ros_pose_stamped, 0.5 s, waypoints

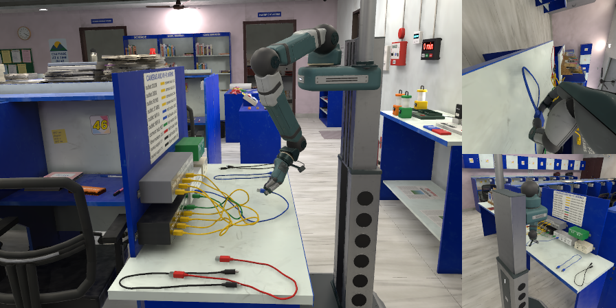R 298 220 55, 66 -3 -75, 4 100 -1, 4, tips 16 33 107, 18 58 108, 6 45 62. Base. Camera 304 1572 546, 8 -97 -24, -100 -8 -3
pose: {position: {x: 0.2976, y: 0.2205, z: 0.0547}, orientation: {x: 0.018, y: 0.936, z: -0.010, w: 0.352}}
gripper: {position: 0.0039}
thumb: {thumb_x: 0.0159, thumb_y: 0.0328, thumb_z: 0.1071}
index: {index_x: 0.0182, index_y: 0.0582, index_z: 0.1084}
middle: {middle_x: 0.0065, middle_y: 0.0451, middle_z: 0.0618}
base: {forward: 0.0000, left: 0.0000, turn_left: 0.000}

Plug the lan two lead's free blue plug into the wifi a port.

pose: {position: {x: 0.2973, y: 0.2210, z: 0.1026}, orientation: {x: 0.018, y: 0.936, z: -0.011, w: 0.352}}
gripper: {position: 0.0000}
thumb: {thumb_x: 0.0168, thumb_y: 0.0401, thumb_z: 0.1037}
index: {index_x: 0.0200, index_y: 0.0485, index_z: 0.1027}
middle: {middle_x: 0.0065, middle_y: 0.0452, middle_z: 0.0621}
